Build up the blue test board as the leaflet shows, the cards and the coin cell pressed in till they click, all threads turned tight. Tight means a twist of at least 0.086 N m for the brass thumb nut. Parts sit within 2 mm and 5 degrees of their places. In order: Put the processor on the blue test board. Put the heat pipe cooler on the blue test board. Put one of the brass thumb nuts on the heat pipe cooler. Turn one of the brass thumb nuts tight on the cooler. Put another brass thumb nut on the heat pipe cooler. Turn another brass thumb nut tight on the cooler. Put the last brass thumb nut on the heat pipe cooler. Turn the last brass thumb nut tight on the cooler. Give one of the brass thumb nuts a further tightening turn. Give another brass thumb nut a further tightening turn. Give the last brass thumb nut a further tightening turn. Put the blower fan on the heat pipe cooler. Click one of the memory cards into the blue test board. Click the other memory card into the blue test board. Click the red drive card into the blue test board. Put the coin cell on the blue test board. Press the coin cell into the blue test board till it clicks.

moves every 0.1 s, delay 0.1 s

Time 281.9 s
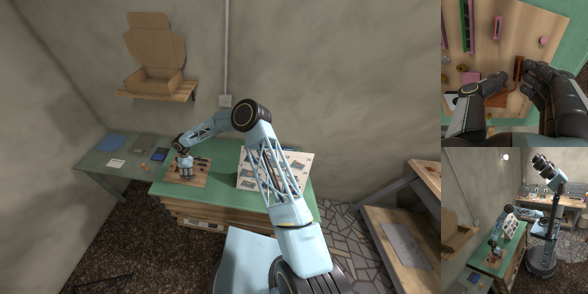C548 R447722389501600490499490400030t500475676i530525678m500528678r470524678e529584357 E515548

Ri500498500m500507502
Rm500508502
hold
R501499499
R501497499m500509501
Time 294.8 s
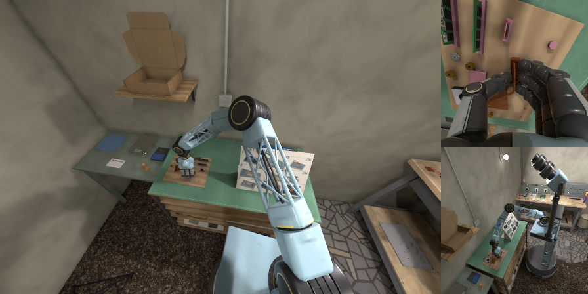C548 R447723391501600502504502400012t500482675i530516677m500518678r470512678e526578354 E515548

R501495500
R501496500
Rt500509496r500495498
Rt500509496i500495499m500493498r500496499
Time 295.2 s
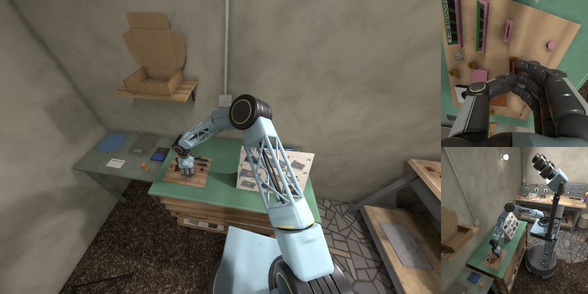C548 R448721391501600502504502400000t500494671i530509675m500512676r470505675e527577354 E515548

R500499499
hold
hold
hold
R500497500t500506497i500498499m500495499r500500499
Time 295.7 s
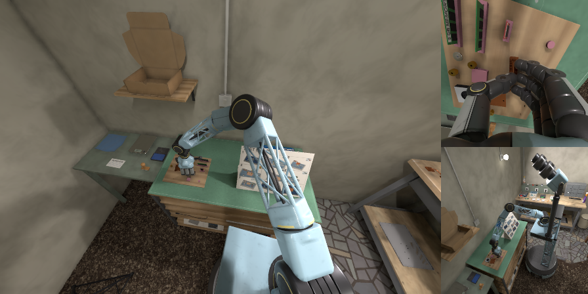C548 R448721391501600502504502400000t500494671i530509676m500512676r470503675e527577354 E515548

R500494500t500494501i500507501m500504500r500510502
R500490500t500480504i500515502m500514501r500519503
R500488500t500475504i500520502m500515501r500522503
R501486504500501500500i500515501m500513501r500517501
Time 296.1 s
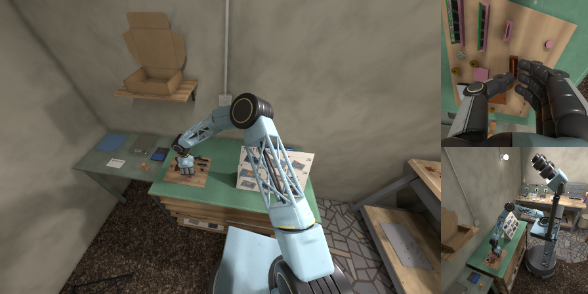C548 R448718391501600502504502400014t500484674i530518677m500520677r470516677e527576353 E515548

R503486509500503500500r500510501
R507487517500506500500
R512488525500510500500
R520487536500514500500r500501500
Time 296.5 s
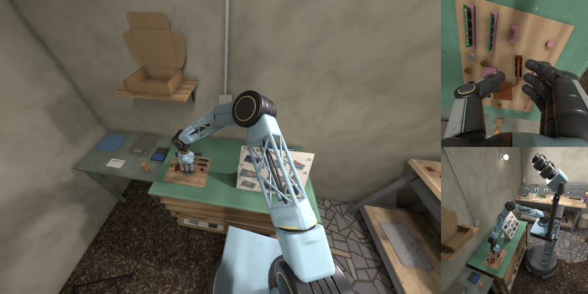C548 R449713396501600502498502400038t500469676i530529678m500530678r470529678e529573353 E515548

R529488543500518500500
R536490544499520500500
R542492540499520500500
R546493535500520500500
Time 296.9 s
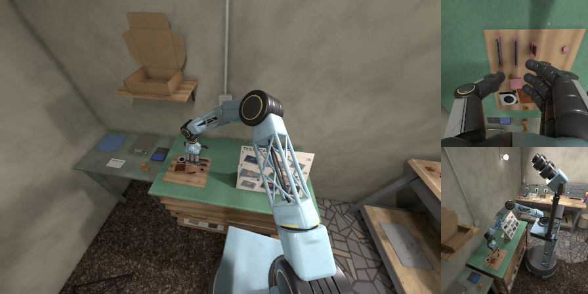C548 R461709412501600501474501404038t500468676i530530678m500530678r470529678e535574354 E515548

R550494531500520500500
R552495526500519500500
R554496523500519500500
R556497518500519500500
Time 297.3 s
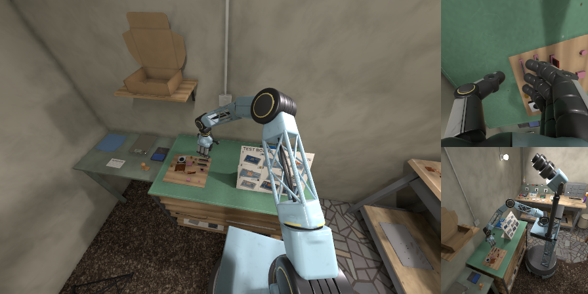C548 R482707424501600500448501414038t500468676i530530678m500530678r470530678e546573355 E515548

R557497515500518500500e532493498
R558498512500517500500
R558499510500517500500
R558499507500517500500
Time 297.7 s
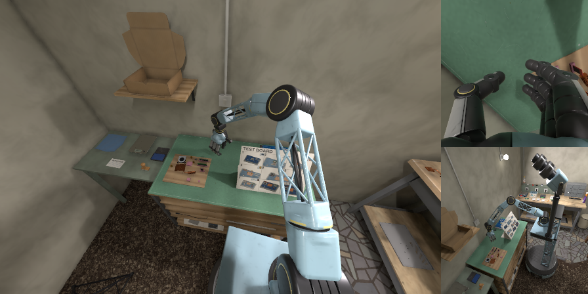C548 R504706429501600500429501430038t500468676i530530678m500530678r470530678e558570354 E515548

R558499505500516500500
R560500503500516500500
R560499501500515500500
R559499500500515500500
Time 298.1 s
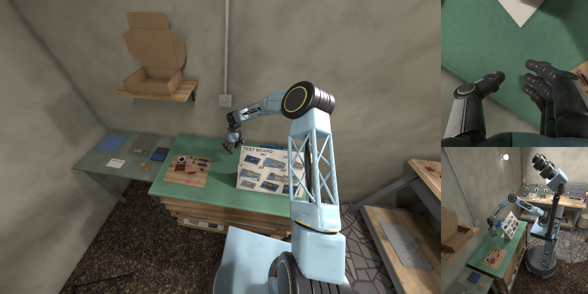C548 R528705431501600500414501448038t500468676i530530678m500530678r470530678e569566351 E515548

R559501500500515500500
R559501499500515500500
R559501498499514500500
R559501498500514500500
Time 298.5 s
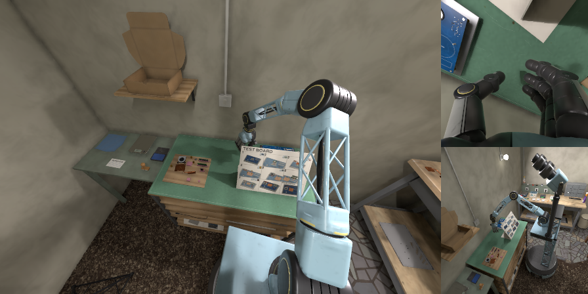C548 R552706430500600500406500467038t500468676i530530678m500530678r470530678e581563348 E515548

R559502498500514500500
R559502498500513500500
R559502498500512500500
R558503499500512500500
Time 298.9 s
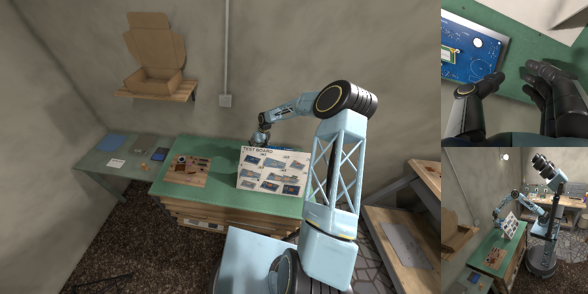C548 R578706429500600500401500487038t500468676i530530678m500530678r470530678e594562343 E515548

R559504498500513500500
R559504499500512500500
R558504500500511500500
R549505500500509500500
